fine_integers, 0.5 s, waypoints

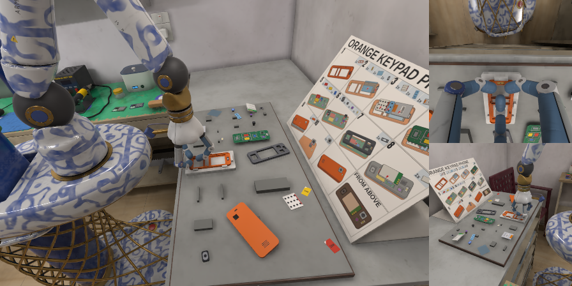R 354 -56 35, 0 0 -100, 63 78 0, 16, tips 0 -16 132, 14 8 132, -14 8 132. Base. Camera 373 -513 453, 8 77 -63, 97 -21 -12
35385,-5580,3526,-10495,-29610,32,1626,0,-1596,13236,1410,822,13213,-1397,801,13235,0,0,0

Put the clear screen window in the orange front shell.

35336,-5576,6707,-10496,-29608,31,1651,0,-1555,13235,1425,819,13216,-1420,800,13229,8,-7,0
